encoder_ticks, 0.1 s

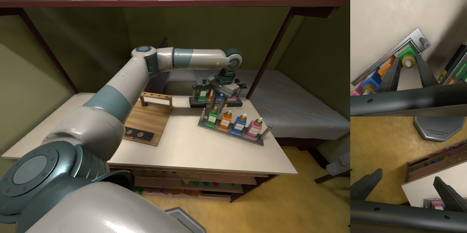R joints 118 58 -92 127 -65 98 -109, 439 -284 258, 0 0 -100, 0 100 0, 128. L joints 97 29 -92 90 -84 91 -138, 652 135 132, 0 0 -100, 34 94 0, 39. Torso joints 684. Base. Head 34 44. Camera 124 45 553, 59 40 -70, 56 -83 0
3385,2709,1005,3494,1306,3166,804,128,3149,2373,999,3076,1089,3085,475,39,684,0,0,2048,2435,2549

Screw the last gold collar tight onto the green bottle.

3387,2708,1006,3494,1307,3167,804,128,3160,2375,984,3078,1099,3071,888,45,683,0,0,2048,2435,2549
